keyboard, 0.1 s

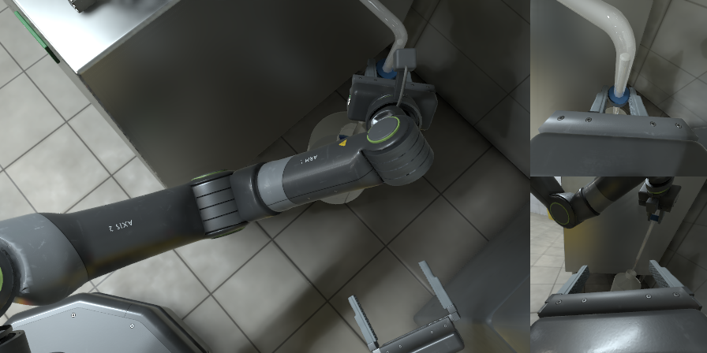R 190 781 40, -42 7 91, 84 -34 41, 110. L 181 679 356, 12 57 81, 99 0 -15, 34. Camera 1232, 0 96 27, 100 0 0

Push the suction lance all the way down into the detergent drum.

L> f5 x6
